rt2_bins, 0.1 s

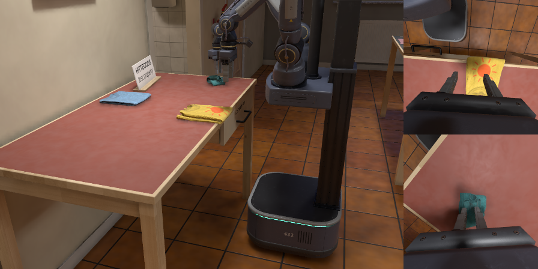R 479 -135 876, 0 0 -100, 59 81 0, 18. L 297 308 962, 0 0 -100, 0 100 0, 60. Base. Camera -140 1847 1364, 32 -87 -38, -94 -34 -2

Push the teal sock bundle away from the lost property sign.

0 129 128 126 128 128 128 213 128 128 128 128 128 128 116 128 128 128
